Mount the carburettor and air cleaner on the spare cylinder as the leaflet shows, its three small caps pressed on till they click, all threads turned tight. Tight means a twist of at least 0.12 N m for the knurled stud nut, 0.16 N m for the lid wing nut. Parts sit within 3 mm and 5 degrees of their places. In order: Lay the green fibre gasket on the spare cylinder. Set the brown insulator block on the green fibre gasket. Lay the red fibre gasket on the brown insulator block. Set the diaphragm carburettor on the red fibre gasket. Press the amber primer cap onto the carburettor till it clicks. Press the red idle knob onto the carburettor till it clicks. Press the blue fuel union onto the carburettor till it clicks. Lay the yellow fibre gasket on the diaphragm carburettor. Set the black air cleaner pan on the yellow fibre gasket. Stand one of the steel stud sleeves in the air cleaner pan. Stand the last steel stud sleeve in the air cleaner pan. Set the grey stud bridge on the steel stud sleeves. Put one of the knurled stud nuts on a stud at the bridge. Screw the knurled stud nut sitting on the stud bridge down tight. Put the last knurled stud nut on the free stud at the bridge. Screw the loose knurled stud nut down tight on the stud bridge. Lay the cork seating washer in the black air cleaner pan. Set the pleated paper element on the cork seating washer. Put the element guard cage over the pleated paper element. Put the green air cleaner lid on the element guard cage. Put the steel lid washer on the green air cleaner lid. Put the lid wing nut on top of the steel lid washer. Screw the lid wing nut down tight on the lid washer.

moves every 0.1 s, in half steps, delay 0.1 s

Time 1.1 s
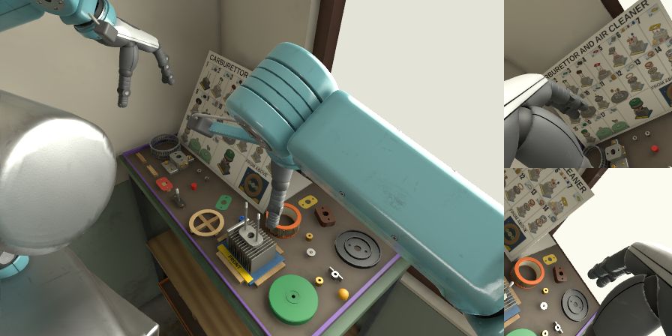C540 R516581328500600500553500585096t515488623i521606624m504606625e552558258 L451573388500600500447500415096t515512623i521394624m504394625e371552383

hold
B500495500
B500484500
B500475500
B500475500
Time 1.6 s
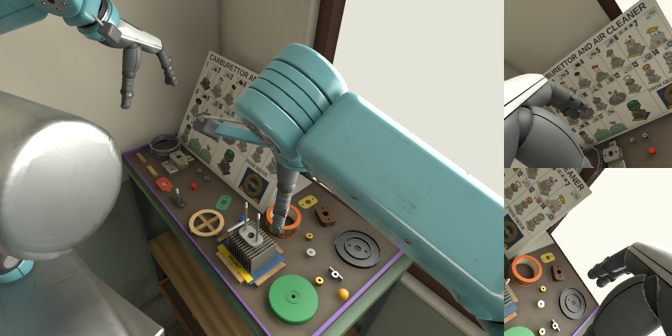C540 R519581326500600500553500585096t515488623i521606624m504606625e554558256 L454573386500600500447500415096t515512623i521394624m504394625e374552381

B500485501
hold
hold
hold
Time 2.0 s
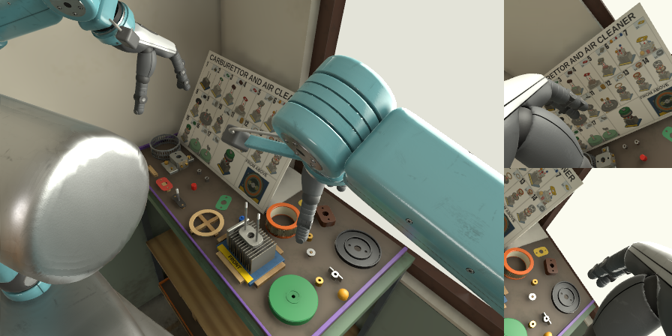C540 R525581323500600500553500585096t515488623i521606624m504606625e560558253 L459573383500600500447500415096t515512623i521394624m504394625e380552377

hold
hold
hold
hold
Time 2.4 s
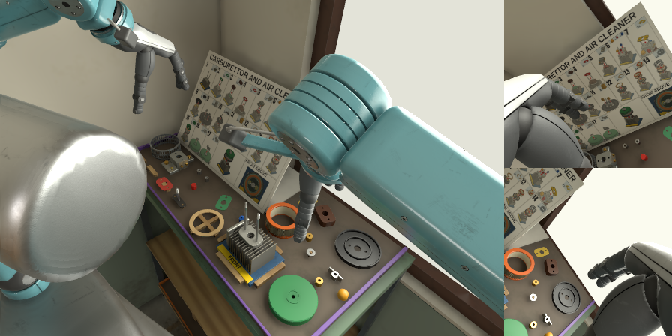C540 R524581323500600500553500585096t515488623i521606624m504606625e560558253 L459573383500600500447500415096t515512623i521394624m504394625e379552377

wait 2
Li499500500m500513500
Li497500500m500539491
Li495500500m501557468
Li495500500m502547453
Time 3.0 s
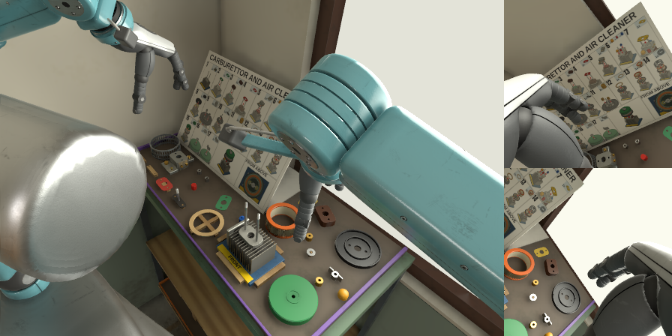C540 R524581323500600500553500585096t515488623i521606624m504606625e560558253 L459573383500600500447500415095t515512623i520394624m504409625e379552377

Lm502524459
hold
hold
hold
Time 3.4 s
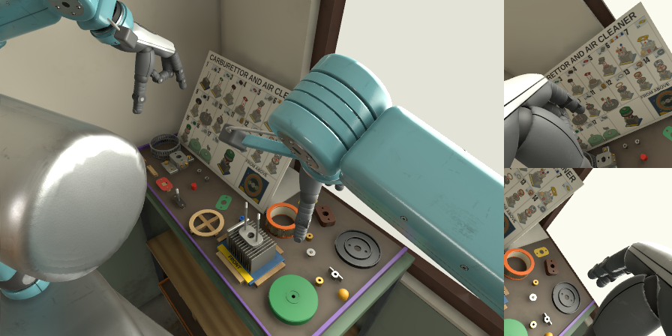C540 R524581323500600500553500585096t515488623i521606624m504606625e560558253 L459573383500600500447500415072t515512623i515395624m506456576e379552377

hold
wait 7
R513512494500474500500 L511526504500514500500t500499500i500505501
R528526485500446500500 L522556511500530500500t500494502i500512502
R538532482500434500500 L533584517500542500500t500488501i500516498
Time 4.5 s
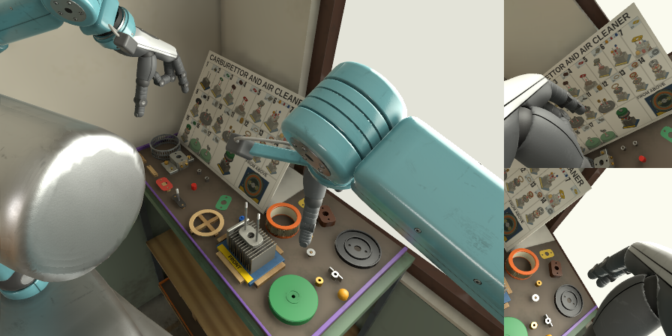C540 R526583322500600500541500591096t515488623i521606624m504606625e561561251 L461577384500600500441500419070t515511623i515398624m506456575e379553378

R536532482500434500500 L539600518500552500500t500486500i500514494
R534530484500436500500 L540608520500558498500t500488498i500512487e491570534
R530526487500444500500 L542612522500558498500t500491493i501511485e500566528
R519516491500466500500 L544612521500558500500t500490487i501510489
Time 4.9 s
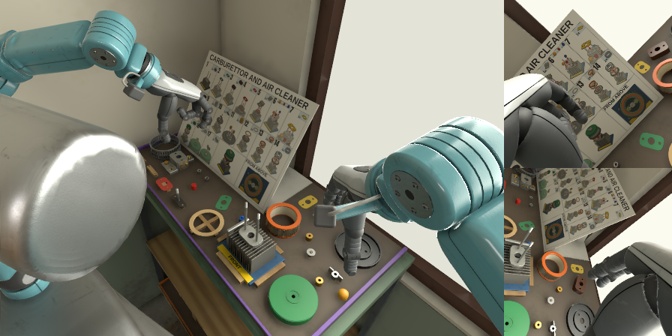C540 R534590318500600500494500600096t515488623i521606624m504606625e566576240 L469599388500600500415500448044t516496623i515418616m506456575e378567386

R508506497500488500500 L544614521500558500500t500490485i500503495
L542612522500560498500t500490488i500502498
L542612520500558498500t500494497i501505498m500500499
L542610520500556498500t500500499i500501500e543564513
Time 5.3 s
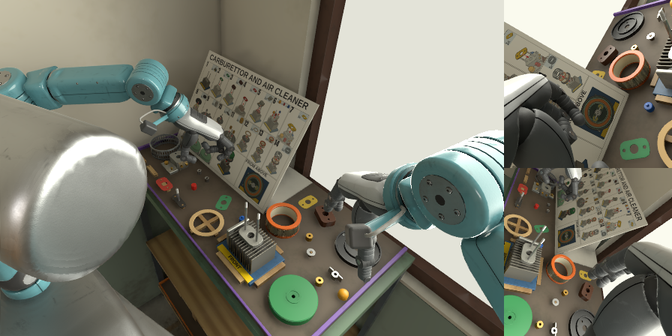C540 R535591318500600500484500599096t515488623i521606624m504606625e567580238 L478623392500600500401499490028t516483608i516424608m506456575e382582392

L540602520500554498500t500498498
L531582515502544498500t501492496i501505499m500500498
L522562511502532500500t500500499i500499500m500500501
L513532506502518500500t500501500i500499500m500500501
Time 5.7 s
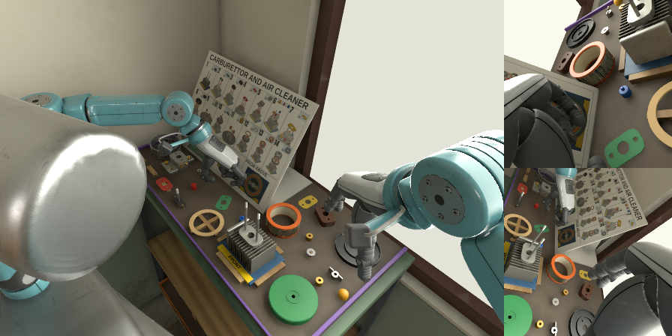C540 R535591318500600500485500599096t515488623i521606624m504606625e567579238 L486643396500600499403500525021t516479606i517428607m506456573e392595394

L504510501
L500500500
hold
L500504498
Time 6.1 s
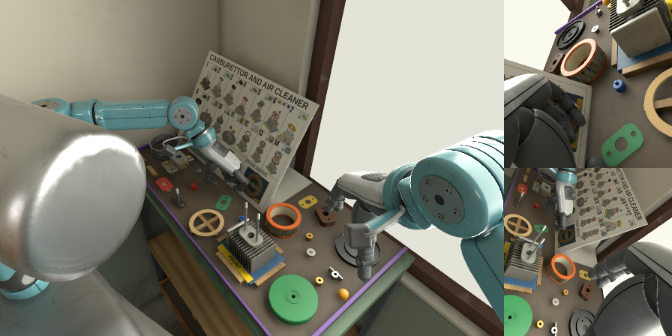C540 R535591317500600500485500599096t515488623i521606624m504606625e567579238 L487646397500600500405500530026t516481606i517425607m506456574e395598394

L496524488
L494546477
L494550477
L496540485
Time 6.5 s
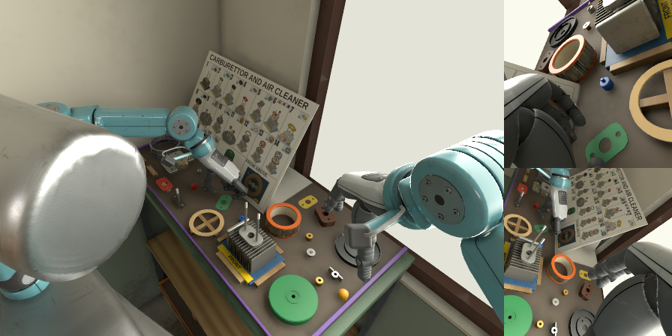C540 R535591318500600500485500599096t515488623i521606624m504606625e567579238 L486652393500600500405500530026t516481606i517425607m506456574e394601394

L497524492e498504500
hold
hold
Lt501497500i500502501
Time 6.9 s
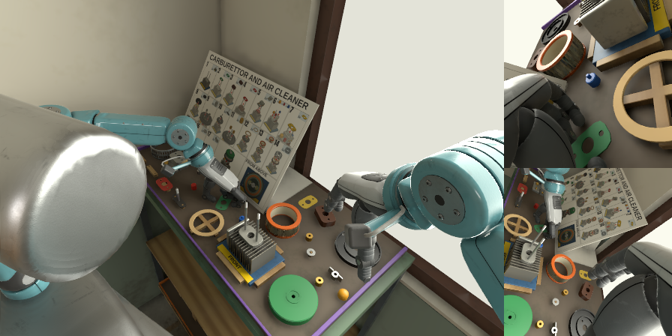C540 R535591317500600500485500599096t515488623i521606624m504606625e567580238 L486656392501600500405500530026t516481606i516426607m506456574e393602394

Lt501495500i501504501
hold
Li500505500
Li500505500
Li500505500
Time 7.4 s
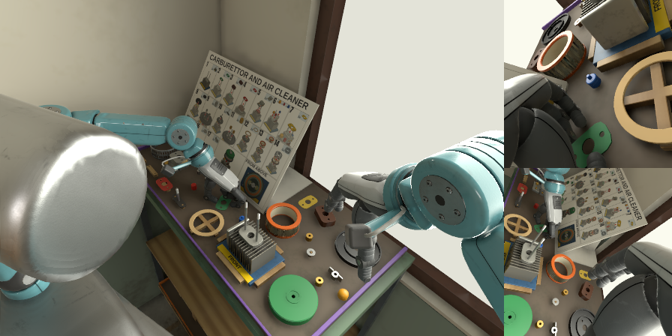C540 R535591317500600500485500599096t515488623i521606624m504606625e567580238 L486656392501600500405501530020t517477606i517428608m506456574e393602394

Lt500498500i500505500
Lt500497500i500505500
Lt500496500
Lt500500499i500501500
Lt500498499i500503499m500500497
